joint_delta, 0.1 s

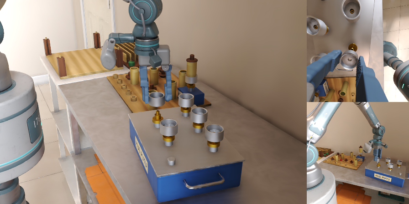R joints 18 30 107 0 43 -103, 530 -166 172, 1 0 -100, -100 9 -1, 45. Torso joints 209. Base. Camera 456 -1042 572, 9 90 -43, 99 -10 -1

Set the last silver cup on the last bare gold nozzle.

R504502499500499496491 B500500500
